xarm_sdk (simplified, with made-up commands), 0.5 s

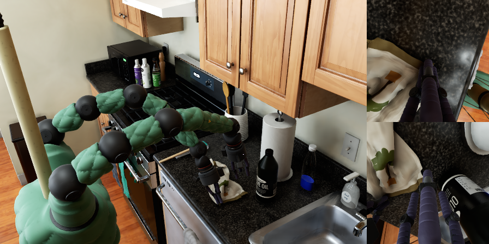R 739 -165 99, 19 -12 -97, 98 9 18, 43. L 606 -188 19, 13 -47 -87, -72 -65 25, 4. Camera -7 -1103 1027, 39 78 -49, 88 -48 -5
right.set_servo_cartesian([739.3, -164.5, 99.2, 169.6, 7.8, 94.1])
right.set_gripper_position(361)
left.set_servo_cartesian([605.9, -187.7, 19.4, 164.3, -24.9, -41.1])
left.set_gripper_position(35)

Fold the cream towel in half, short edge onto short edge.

right.set_servo_cartesian([730.1, -167.3, 72.8, 171.6, 13.8, 96.5])
left.set_servo_cartesian([587.1, -187.3, 19.4, 164.1, -25.4, -40.6])
left.set_gripper_position(0)
